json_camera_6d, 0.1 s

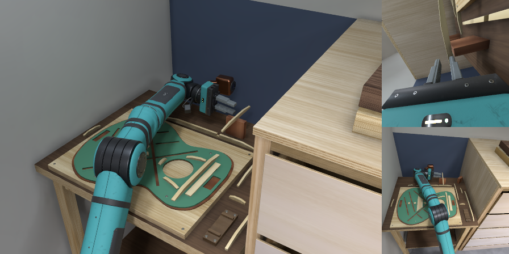R 144 -68 1447, 82 37 -44, -5 80 59, 22. Camera 822, -2 -83 -56
{"arm": {"position": [0.144, -0.068, 1.447], "rotation": [-0.576, 0.462, -0.674, -0.046, 0.805, 0.591], "gripper": 0.022}}

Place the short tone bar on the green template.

{"arm": {"position": [0.137, -0.094, 1.426], "rotation": [-0.555, 0.379, -0.740, -0.188, 0.810, 0.555], "gripper": 0.022}}
